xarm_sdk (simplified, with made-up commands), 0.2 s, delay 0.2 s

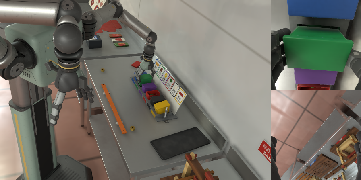R 455 -309 549, 0 0 -100, 0 100 0, 126, tips 0 -75 145, 23 74 147, 0 74 147, -23 74 147. L 266 658 80, 0 1 -100, 64 77 0, 81, tips 0 52 145, 23 -46 147, 0 -47 146, -23 -47 146. Base. Camera 901 -799 1101, -35 73 -58, 86 50 11
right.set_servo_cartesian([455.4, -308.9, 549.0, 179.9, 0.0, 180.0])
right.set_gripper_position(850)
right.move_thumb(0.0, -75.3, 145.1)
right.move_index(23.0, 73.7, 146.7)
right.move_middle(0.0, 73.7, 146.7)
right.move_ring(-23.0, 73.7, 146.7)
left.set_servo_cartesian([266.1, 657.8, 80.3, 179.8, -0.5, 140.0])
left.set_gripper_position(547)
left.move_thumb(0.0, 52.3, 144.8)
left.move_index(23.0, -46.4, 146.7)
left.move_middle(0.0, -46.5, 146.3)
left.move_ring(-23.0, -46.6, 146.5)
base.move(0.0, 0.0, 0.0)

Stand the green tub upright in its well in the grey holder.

right.set_servo_cartesian([455.3, -309.1, 549.0, 179.9, 0.1, 180.0])
right.move_index(23.0, 73.6, 146.8)
right.move_middle(0.0, 73.6, 146.8)
right.move_ring(-23.0, 73.6, 146.8)
left.set_servo_cartesian([266.8, 658.5, 76.3, 179.7, 0.0, 140.5])
left.set_gripper_position(447)
left.move_thumb(0.0, 40.0, 145.1)
left.move_index(23.0, -37.8, 146.5)
left.move_middle(0.0, -37.3, 146.2)
left.move_ring(-23.0, -37.3, 146.3)
